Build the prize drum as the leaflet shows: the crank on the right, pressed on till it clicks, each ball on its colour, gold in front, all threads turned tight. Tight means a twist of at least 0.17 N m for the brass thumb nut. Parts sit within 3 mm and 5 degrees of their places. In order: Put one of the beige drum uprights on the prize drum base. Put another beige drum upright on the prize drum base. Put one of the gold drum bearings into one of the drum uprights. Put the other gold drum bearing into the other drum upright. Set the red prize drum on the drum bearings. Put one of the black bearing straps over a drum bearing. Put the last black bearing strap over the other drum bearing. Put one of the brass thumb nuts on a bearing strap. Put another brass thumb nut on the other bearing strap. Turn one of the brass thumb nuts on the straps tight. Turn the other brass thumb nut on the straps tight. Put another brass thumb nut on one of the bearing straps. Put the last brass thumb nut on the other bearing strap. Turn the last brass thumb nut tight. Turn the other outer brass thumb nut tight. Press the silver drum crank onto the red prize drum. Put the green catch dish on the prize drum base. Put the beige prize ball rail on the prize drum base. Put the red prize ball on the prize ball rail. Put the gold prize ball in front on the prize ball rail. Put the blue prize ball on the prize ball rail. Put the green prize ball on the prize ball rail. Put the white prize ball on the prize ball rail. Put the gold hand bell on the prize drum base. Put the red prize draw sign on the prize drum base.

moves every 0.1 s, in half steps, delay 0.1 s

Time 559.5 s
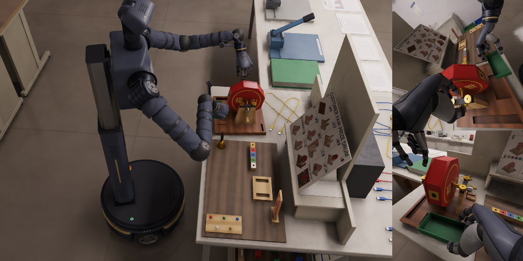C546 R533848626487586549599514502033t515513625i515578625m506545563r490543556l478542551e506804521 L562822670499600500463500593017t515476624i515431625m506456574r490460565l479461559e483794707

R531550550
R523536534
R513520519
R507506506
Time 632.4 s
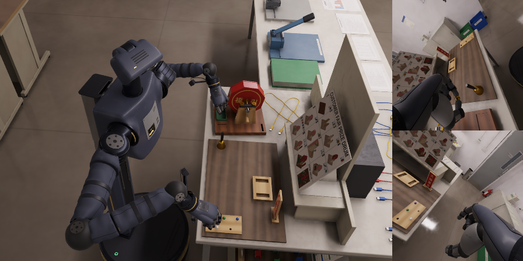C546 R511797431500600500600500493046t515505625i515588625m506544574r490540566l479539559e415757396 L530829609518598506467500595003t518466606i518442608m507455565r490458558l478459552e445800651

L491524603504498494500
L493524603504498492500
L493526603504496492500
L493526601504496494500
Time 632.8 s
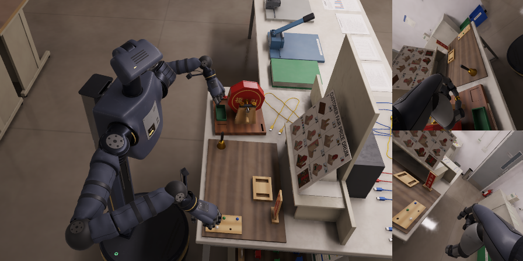C546 R511797431500600500600500493046t515505625i515588625m506544574r490540566l479539559e415757396 L529834632523597509466500594003t518466606i518442608m507455565r490458558l478459552e436801647

L494526600504498494500
L498528599504498494500
L506538592502498495500
L516548584
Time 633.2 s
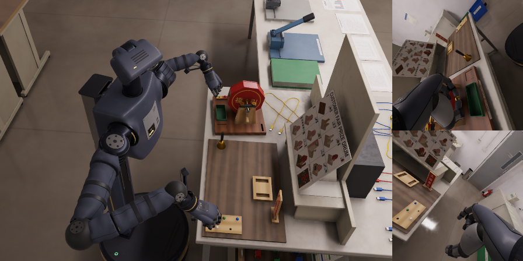C546 R511797431500600500600500493046t515505625i515588625m506544574r490540566l479539559e415757396 L528841655528595511464500593003t518466606i518442608m507455565r490458558l478459552e436801647

L526560576502500499500
L533568571
L534568564
L531560555
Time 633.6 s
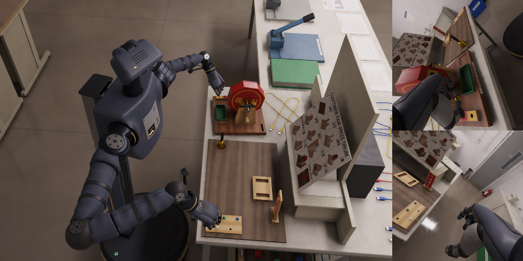C546 R511797431500600500600500493046t515505625i515588625m506544574r490540566l479539559e415757396 L533854671528595511464500593003t518466606i518442608m507455565r490458558l478459552e446802650

L522544541
L514526527
L507512512
hold
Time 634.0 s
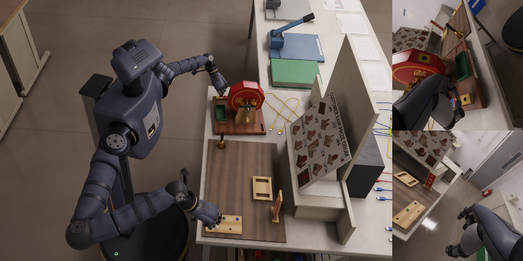C546 R511797431500600500600500493046t515505625i515588625m506544574r490540566l479539559e415757396 L538863680528595511464500593003t518466606i518442608m507455565r490458558l478459552e458802651

hold
hold
hold
L499506498
L501514497
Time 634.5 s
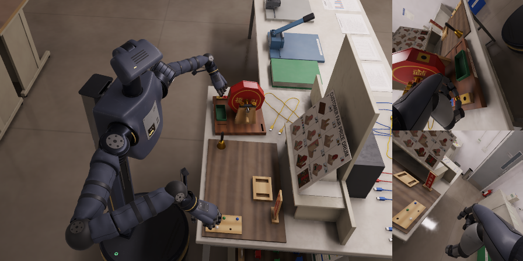C546 R511797431500600500600500493046t515505625i515588625m506544574r490540566l479539559e415757396 L538863680528595512464499593003t518466606i518442608m507455565r490458558l478459552e459802651

L501520497
L501522497
L499518498
L500510500
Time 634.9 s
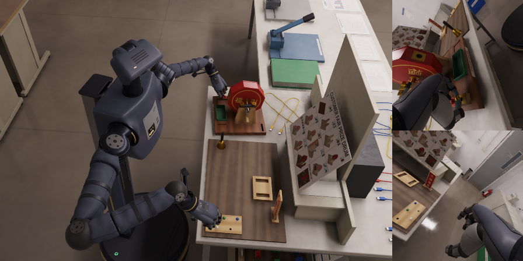C546 R511797431500600500600500493046t515505625i515588625m506544574r490540566l479539559e415757396 L538867679528595512464499593003t518466606i518442608m507455565r490458558l478459552e460804650

L500504500
hold
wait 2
Lt500498499
Lt500499500i500501500
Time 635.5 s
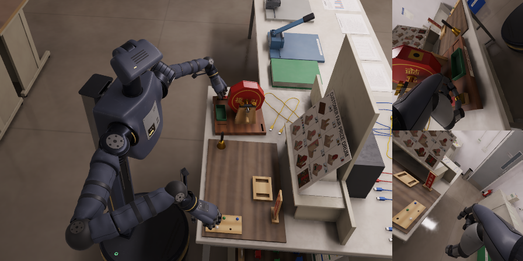C546 R511797431500600500600500493046t515505625i515588625m506544574r490540566l479539559e415757396 L538868679528595512464499593003t518466606i518442608m507455565r490458558l478459552e460804650

Lt500501500i500499500
L500500500t500502500i500498500
Lt500504500i500496500
Lt500505500i499495500
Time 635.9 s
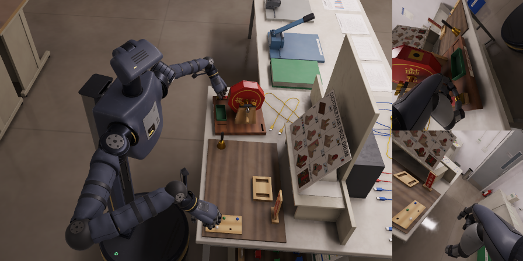C546 R511797431500600500600500493046t515505625i515588625m506544574r490540566l479539559e415757396 L538868679528595512464499593005t518468607i518441608m507455565r490458558l478459552e460804650

Lt500505500i499492500m500501504r500500502l500500502
Lt500502500i499493500m500501507l500500503
Li500497500m500501507r500501506l501502505
Lm500500505l500501503
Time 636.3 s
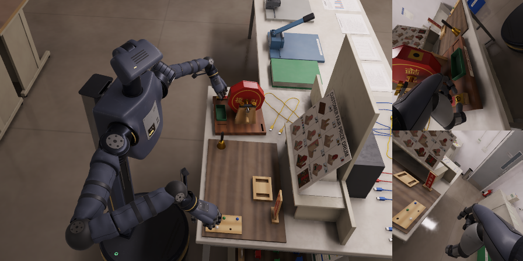C546 R511797431500600500600500493046t515505625i515588625m506544574r490540566l479539559e415757396 L538868679528595512464499593013t518473607i517433608m507456570r490458560l478459554e460804650

Li500501500r500501505
L500498500m499500502r500500502l500500502
Lr500500502
L500496500m500500501
L500496500
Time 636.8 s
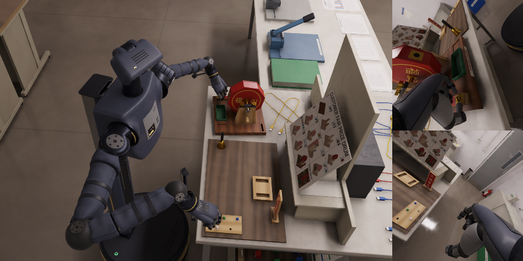C546 R511797431500600500600500493046t515505625i515588625m506544574r490540566l479539559e415757396 L538868679528595512464499593013t518473607i517433608m506457574r490459565l478460558e460804650

Ll501501501
hold
hold
L500492500
L500482500
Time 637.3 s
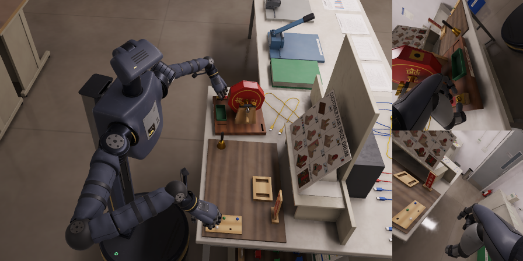C546 R511797431500600500600500493046t515505625i515588625m506544574r490540566l479539559e415757396 L538868679528595512464499593013t518473607i517433608m506456574r490459566l479461559e460804650

L499466503
L497448503e482478515
L491434493
L487428475498498501500
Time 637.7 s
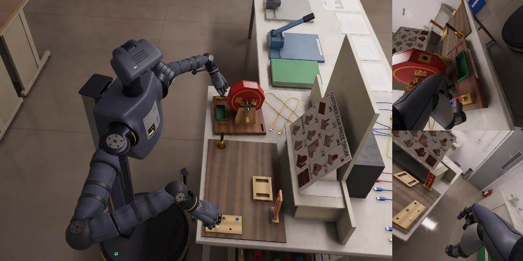C546 R511797431499600500600501493046t515505625i515588625m506544574r490540566l479539559e415757396 L538860680528595512464499593013t518473607i517433608m506456574r490459566l479461559e458801652

L479426455499498503500
L476426436499498503500
L475434426497498503500
L479440420497498503500
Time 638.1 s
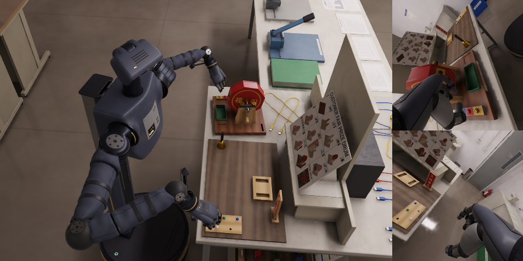C546 R511797431500600500600501493046t515505625i515588625m506544574r490540566l479539559e415757396 L534844670527596512463499593013t518473607i517433608m506456574r490459566l479461559e446799652

L490454414497496503500
L499470406496496506500e480500492
L510482400496496506500e492500496
L513490397496494506500e501504497
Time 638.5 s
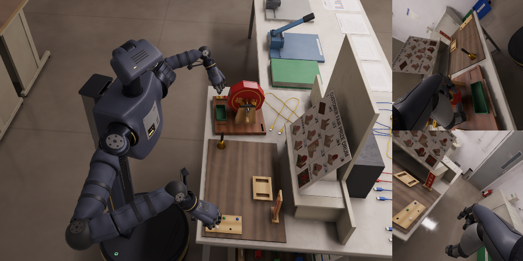C546 R511797431500600500600500493046t515505625i515588625m506544574r490540566l479539559e415757396 L531834651524596511460499592013t518473607i517433608m506456574r490459566l479461559e439799650

L514494394496494506500
L516492394495496504500
L516492394495496504500
L514492394496494506500
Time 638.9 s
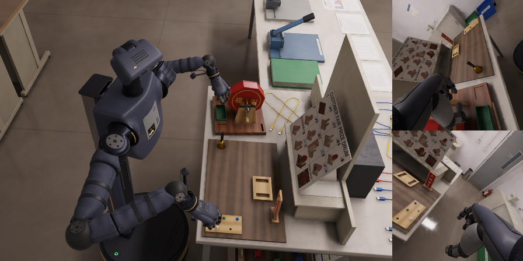C546 R511797431500600500600500493046t515505625i515588625m506544574r490540566l479539559e415757396 L534832628519598510457500590013t518473607i517433608m506456574r490459566l479461559e441800650

L514492394496494506500
L514492394495496504500
L515492396496496506500
L515492396496494506500
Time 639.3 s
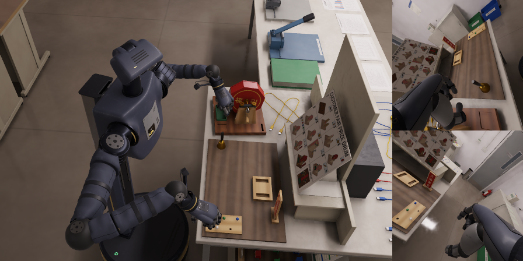C546 R511797431500600500600500493046t515505625i515588625m506544574r490540566l479539559e415757396 L537830604515599508453500588013t518473607i517433608m506456574r490459566l479461559e451801651

L516492394495494504500
L516492394495494504500
L514492394496494506500e599514478
L514492394496494506500e597530458
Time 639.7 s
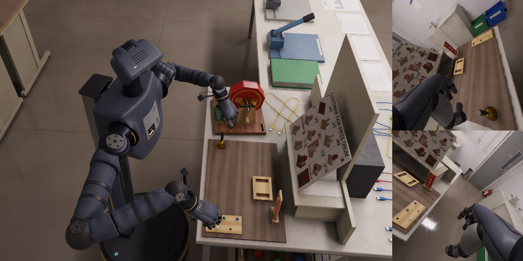C546 R511797431500600500600500493046t515505625i515588625m506544574r490540566l479539559e415757396 L541828581510599506449500586013t518473607i517433608m506456574r490459566l479461559e470801652

L516492394496494506500e593544436
L516494394496496506500e583554418
L514498394495496504500e570554408
L513506397495496504500e556550404
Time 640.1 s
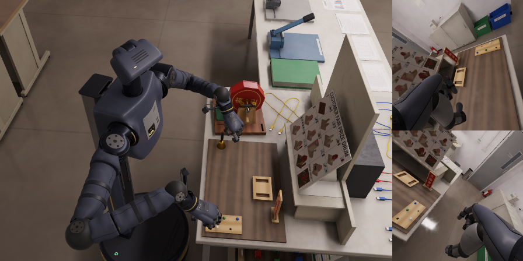C546 R511797431500600500600500493046t515505625i515588625m506544574r490540566l479539559e415757396 L544827557505600504446499584013t518473607i517433608m506456574r490459566l479461559e491809639

L510522400
L507536404498498501500
L506544406498498501500
L506548406498498501500
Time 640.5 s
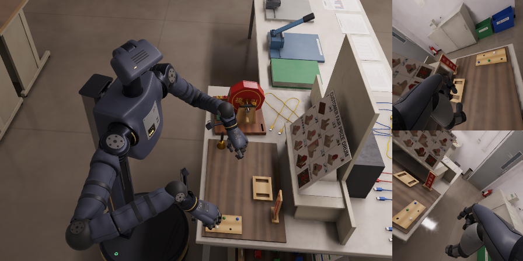C546 R511797431500600500600500493046t515505625i515588625m506544574r490540566l479539559e415757396 L546832535503600502444499583013t518473607i517433608m506456574r490459566l479461559e501819618

L506550406498498501500
L506550406
L506550406
L506552406498498501500
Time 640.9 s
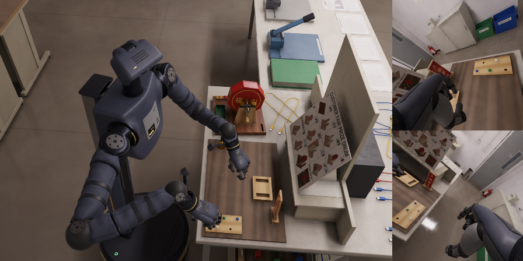C546 R511797431500600500600500493046t515505625i515588625m506544574r490540566l479539559e415757396 L548842514501600502443499582013t518473607i517433608m506456574r490459566l479461559e503825600

L506552408
L506550408498498501500e512494436
L506548412e516488441
L508546423
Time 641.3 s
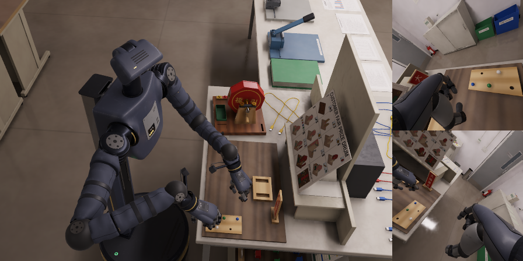C546 R511797431500600500600500493046t515505625i515588625m506544574r490540566l479539559e415757396 L549853493500600502442499581013t518473607i517433608m506456574r490459566l479461559e505825583

L506534440496498501500
L502522461
L501512485
hold
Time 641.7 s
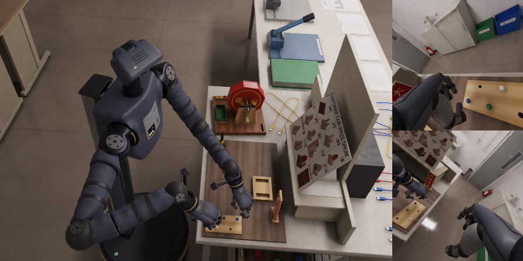C546 R511797431500600500600500493046t515505625i515588625m506544574r490540566l479539559e415757396 L550861479499600501441499581013t518473607i517433608m506456574r490459566l479461559e506824571

L501502502
hold
hold
hold
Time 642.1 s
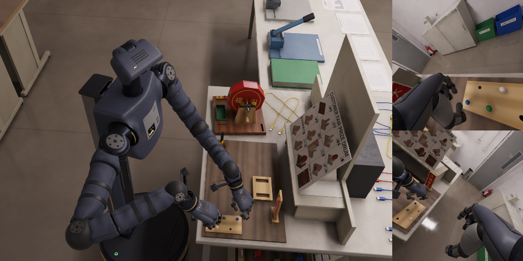C546 R511797431500600500600500493046t515505625i515588625m506544574r490540566l479539559e415757396 L550862478500600500441500581013t518473607i517433608m506456574r490459566l479461559e506824571

L500508500
L501522502
L498536501
L500546500
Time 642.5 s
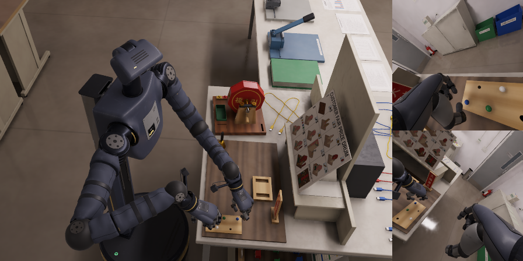C546 R511797431500600500600500493046t515505625i515588625m506544574r490540566l479539559e415757396 L550864478500600500441500581013t518473607i517433608m506456574r490459566l479461559e505824571

L500544500499500498500
L500538500
L500526500
L501514502
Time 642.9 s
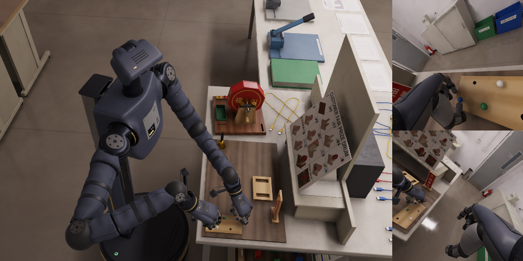C546 R511797431500600500600500493046t515505625i515588625m506544574r490540566l479539559e415757396 L550873478500600500441500581013t518473607i517433608m506456574r490459566l479461559e503825571

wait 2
L500500500
hold
Lt500496500i501504500
Lt500495500i501505500
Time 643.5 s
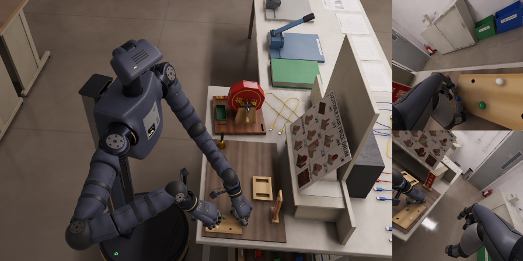C546 R511797431500600500600500493046t515505625i515588625m506544574r490540566l479539559e415757396 L550875478500600500441500581013t518473607i517433607m506456574r490459566l479461559e503825571

hold
Li500505500
Li500505501
Lt500498500i500505500
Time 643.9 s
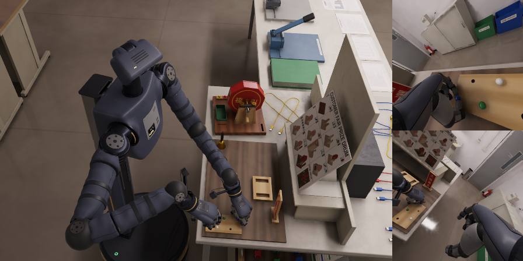C546 R511797431500600500600500493046t515505625i515588625m506544574r490540566l479539559e415757396 L550875478500600500441500581005t518468607i518440608m507456574r490459566l479461559e503825571

Lt500503500i501505500
Lt500499499i500501499m500500499
Lt500496498i500502498m500500497r500500497l500500498
Ll501500497
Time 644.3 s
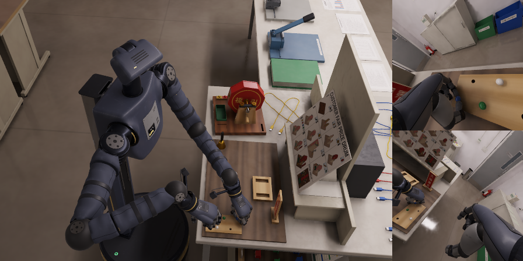C546 R511797431500600500600500493046t515505625i515588625m506544574r490540566l479539559e415757396 L550875478500600500441500581004t518469607i518443608m507456574r490459566l479461559e503825571

Lt501495498i501504498m500500497r500500497
Lm500500497r500500497l501499497
Lm500500497r500500497
Lt500497499m500500497l500500498
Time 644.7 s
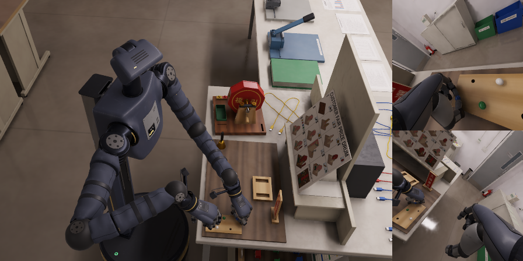C546 R511797431500600500600500493046t515505625i515588625m506544574r490540566l479539559e415757396 L550875478500600500441500581002t518467606i519442607m507456570r490460562l479460555e503825571

Lm500500497r500500497l500500498
hold
L500496500m500500497r500499498l500499499
L500486500
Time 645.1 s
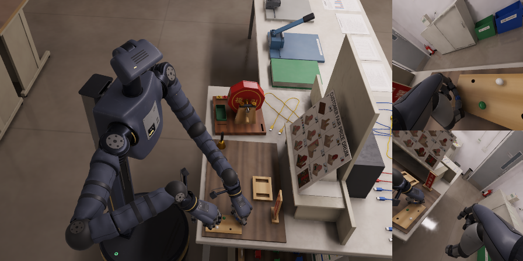C546 R511797431500600500600500493046t515505625i515588625m506544574r490540566l479539559e415757396 L550875478500600500441500581002t518467606i519442608m507456566r490460559l479460553e503825571

L499466503
L499448509m500499500r500499499l500499499
L497440527498494501500
L497442548496488501500
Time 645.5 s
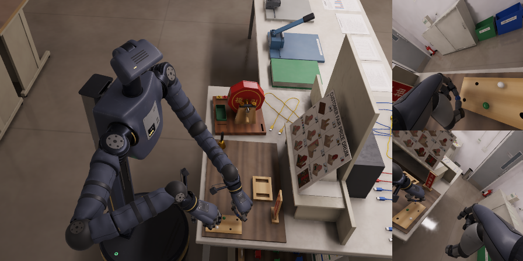C546 R511797431500600500600500493046t515505625i515588625m506544574r490540566l479539559e415757396 L550866480501600499441501580003t518467606i519442608m507456565r490458558l478459552e504825572

L495456574494482502500e496508570
L492468593492478501500e486510588
L491476602492474501500e470512592
L490478604492474503500
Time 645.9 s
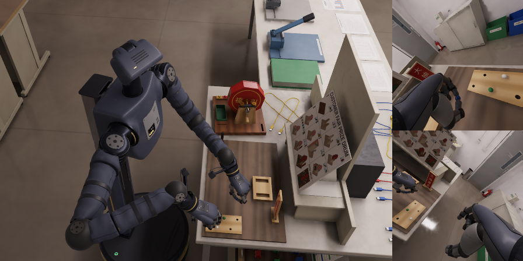C546 R511797431500600500600500493046t515505625i515588625m506544574r490540566l479539559e415757396 L549857497501600494429505571003t518467606i519442608m507455565r490458558l478459552e502827587

L490478606492474503500
L490480606491474503500
L490480606490474502500
L492478605492472501500
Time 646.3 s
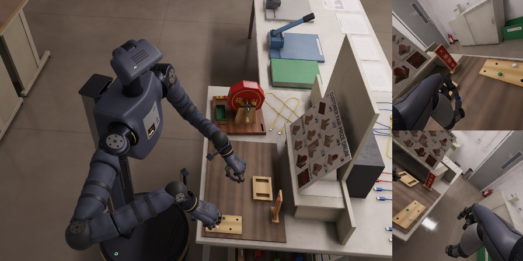C546 R511797431500600500600500493046t515505625i515588625m506544574r490540566l479539559e415757396 L546852519501599487417508555003t518467606i519442608m507455565r490458558l478459552e492828606

L491478603492472503500
L490480604492474503500
L490480604490474502500
L492478605490474502500
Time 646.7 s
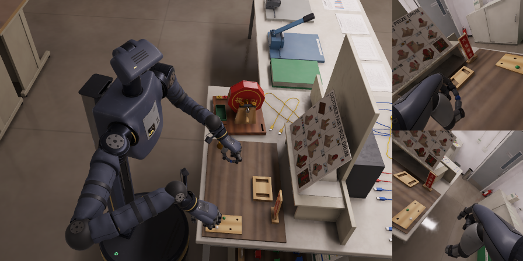C546 R511797431500600500600500493046t515505625i515588625m506544574r490540566l479539559e415757396 L544847542503598480407510536003t518467606i519442608m507455565r490458558l478459552e480824625

L492478605492474501500
L490478604492474503500
L489478602492474503500
L491478603492474501500
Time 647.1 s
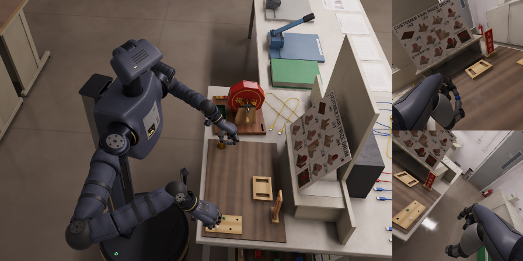C546 R511797431500600500600500493046t515505625i515588625m506544574r490540566l479539559e415757396 L542842565507596474402511516003t518467606i519442608m507455565r490458558l478459552e466813642

L491480603492474501500
L490480604492474501500
L490478604492472501500
L490478604492472501500
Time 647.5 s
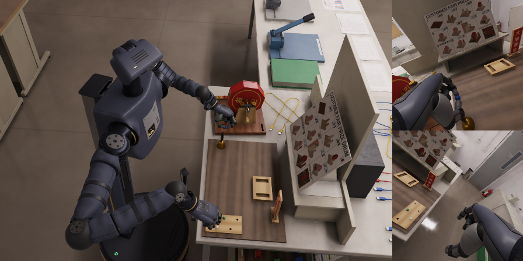C546 R511797431500600500600500493046t515505625i515588625m506544574r490540566l479539559e415757396 L540837588512594469401511495003t518467606i519442608m507455565r490458558l478459552e448801651

L491478603492474501500e424484484
L491478603492474503500e428516461
L491478603492474501500e440534448
L491478603492474501500e458544443
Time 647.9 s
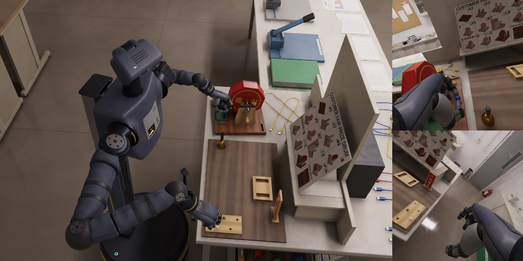C546 R511797431500600500600500493046t515505625i515588625m506544574r490540566l479539559e415757396 L538831611517592466404508475003t518467606i519442608m507455565r490458558l478459552e431797647

L489480602490474502500e475534456
L489480602490474502500e485514478
L491480603492474503500e497518482
L493484601492474503500e507516489
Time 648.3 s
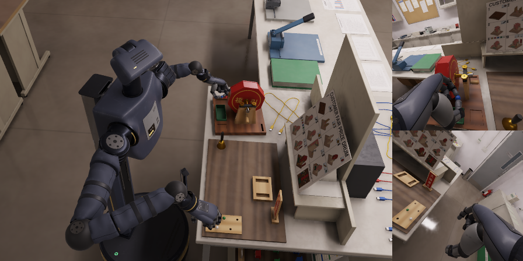C546 R511797431500600500600500493046t515505625i515588625m506544574r490540566l479539559e415757396 L536826634524590463411505455003t518467606i519442608m507455565r490458558l478459552e424803638

L495500596494478500500
L501520589496482500500
L510544579496486500500
L521562569497488499500
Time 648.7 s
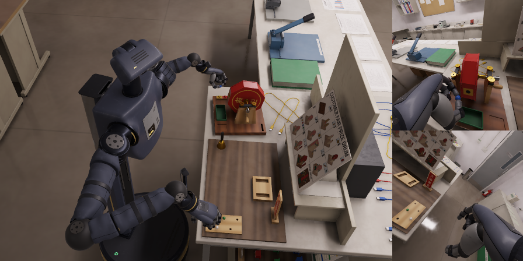C546 R511797431500600500600500493046t515505625i515588625m506544574r490540566l479539559e415757396 L535828654529588462419502442003t518467606i519442608m507455565r490458558l478459552e426806637

L533574560497486499500
L540578556497482497500
L545580552497482497500
L547580547497480497500
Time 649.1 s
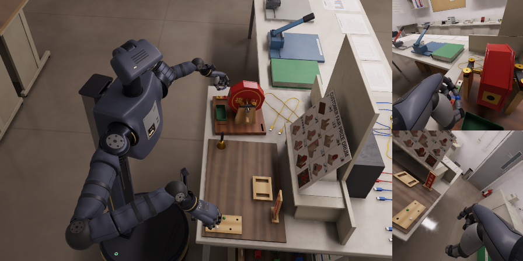C546 R511797431500600500600500493046t515505625i515588625m506544574r490540566l479539559e415757396 L543845668535586463426501433003t518467606i519442608m507455565r490458558l478459552e433810637

L546576543499480496500
L542568540499482496500
L533552531499488496500
L522534520499492498500
